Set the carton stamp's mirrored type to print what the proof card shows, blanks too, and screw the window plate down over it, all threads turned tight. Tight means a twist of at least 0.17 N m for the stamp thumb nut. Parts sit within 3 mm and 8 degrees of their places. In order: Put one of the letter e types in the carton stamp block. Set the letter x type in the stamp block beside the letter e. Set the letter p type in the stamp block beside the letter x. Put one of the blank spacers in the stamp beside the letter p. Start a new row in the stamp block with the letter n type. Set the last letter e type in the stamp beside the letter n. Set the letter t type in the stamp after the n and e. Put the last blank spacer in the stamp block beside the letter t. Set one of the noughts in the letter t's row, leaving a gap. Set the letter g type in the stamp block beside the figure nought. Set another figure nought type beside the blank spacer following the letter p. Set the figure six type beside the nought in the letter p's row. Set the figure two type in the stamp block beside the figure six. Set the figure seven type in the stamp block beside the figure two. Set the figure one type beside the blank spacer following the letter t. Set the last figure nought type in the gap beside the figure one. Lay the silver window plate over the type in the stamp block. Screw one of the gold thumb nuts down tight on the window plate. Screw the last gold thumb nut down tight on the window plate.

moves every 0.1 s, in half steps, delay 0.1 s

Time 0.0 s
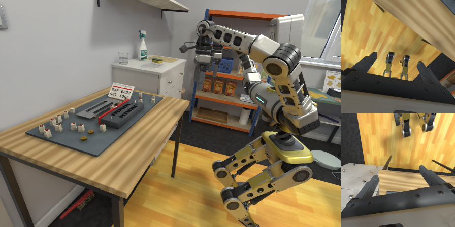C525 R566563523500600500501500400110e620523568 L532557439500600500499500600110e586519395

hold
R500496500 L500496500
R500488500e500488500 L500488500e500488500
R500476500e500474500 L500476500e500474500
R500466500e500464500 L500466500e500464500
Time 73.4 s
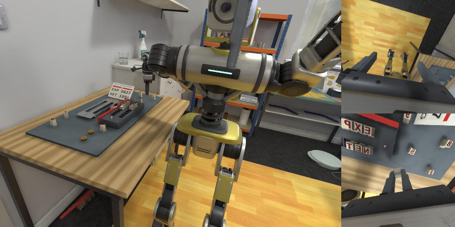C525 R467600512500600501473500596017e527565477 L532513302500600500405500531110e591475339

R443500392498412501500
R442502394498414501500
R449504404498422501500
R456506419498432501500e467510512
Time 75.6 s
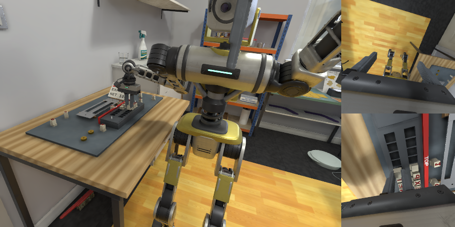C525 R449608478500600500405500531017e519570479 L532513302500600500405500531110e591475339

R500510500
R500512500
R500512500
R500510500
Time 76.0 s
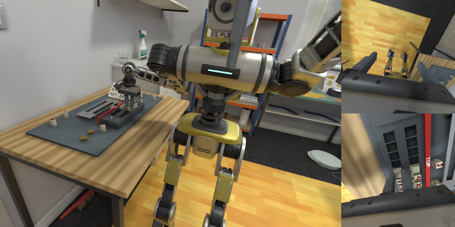C525 R449610478500600500405500531017e520571478 L532513302500600500405500531110e591475339

R500506500
hold
hold
R500500500500502500510
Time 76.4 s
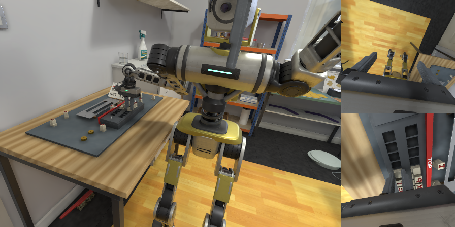C525 R449612478500600500405500531017e520571477 L532513302500600500405500531110e591475339

R500500500500502500509
hold
hold
R500496500
R500484500
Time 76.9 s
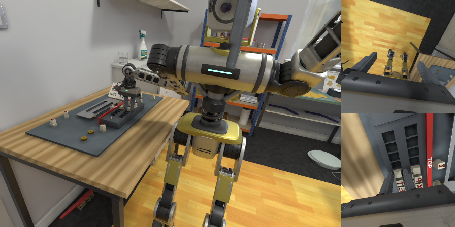C525 R449612478500600500405500532027e520572477 L532513302500600500405500531110e591475339

R496470498
R482468495500504500500
R464472493499510498504e454506518
R439484488499518498500e426516518
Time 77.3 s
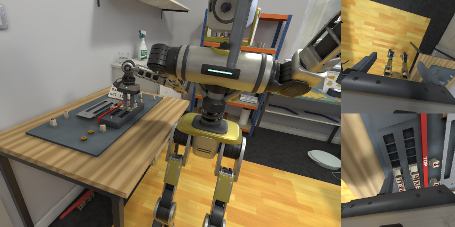C525 R447607477500600500406500533026e517570480 L532513302500600500405500531110e591475339

R415496480500524500500e405518515
R397500475500528500500e388518509
R386500473500532500500e380510503
R382500470500534500500e382488506
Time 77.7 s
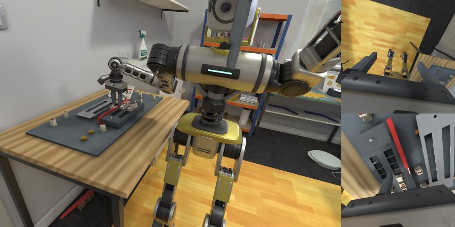C525 R430605473500600500413501548030e497574483 L532513302500600500405500531110e591475339

R383500472501534502500e386482499
R383500472501532502500
R382500470501532502500
R383500472501534502500
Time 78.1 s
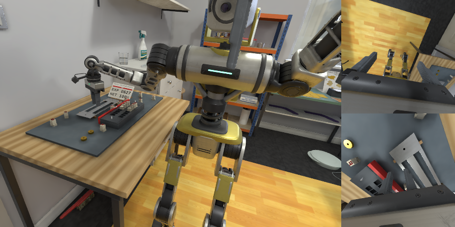C525 R404605467501600500428501569030e471571482 L532513302500600500405500531110e591475339

R384502474501534502500
R395512476501530502500
R415522480499524503500e430486453
R441528487499516503500
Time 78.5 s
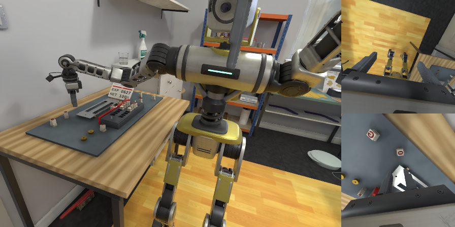C525 R379606461501600500447501585030e448566473 L532513302500600500405500531110e591475339

R464528493501510502500
R483518499
hold
R500502500
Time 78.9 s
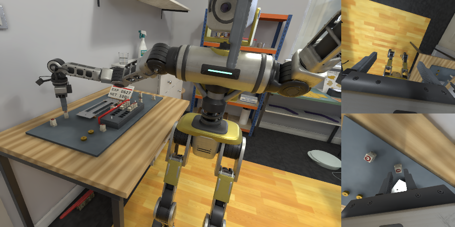C525 R370610459501600500455500589030e441564467 L532513302500600500405500531110e591475339

hold
hold
R500500500
R500510500
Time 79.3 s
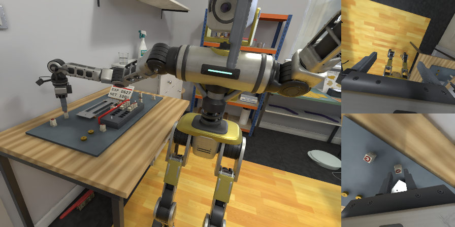C525 R370611459500600500454500589030e441565467 L532513302500600500405500531110e591475339

R500530500500502500500
R500538500500504500500
R500530500
R501518502
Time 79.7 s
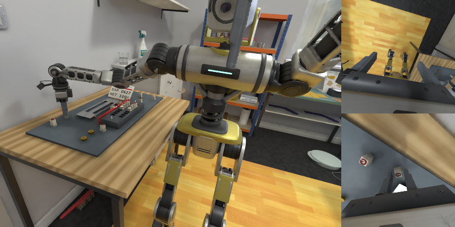C525 R370616459500600500456500590030e442566466 L532513302500600500405500531110e591475339

R500510500
R500504500498500501483
hold
R500500500500500500500
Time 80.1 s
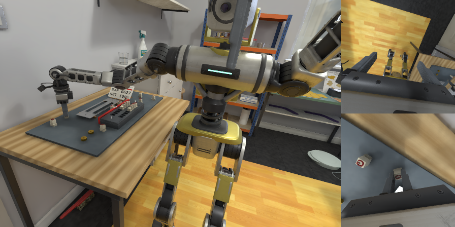C525 R370619459500600500456500590018e442567466 L532513302500600500405500531110e591475339

hold
R500492500
R500480500
R502460499
R507440500500498500500
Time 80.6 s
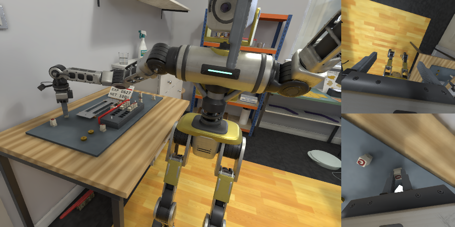C525 R370617459500600500456500590018e442566466 L532513302500600500405500531110e591475339

R523434502500492500500e511494517
R545438503502486499500
R573454505501478497500
R597476505499470498500
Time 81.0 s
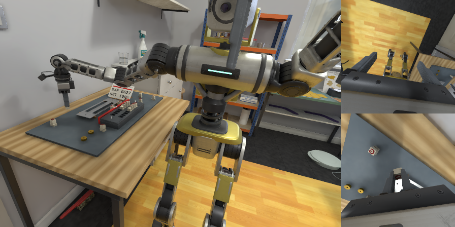C525 R375603459499600500451500587018e445565470 L532513302500600500405500531110e591475339

R613494504499466498500e593514553
R620500504499462498500e602508552
R623502505499462498500
R624502506499462498500
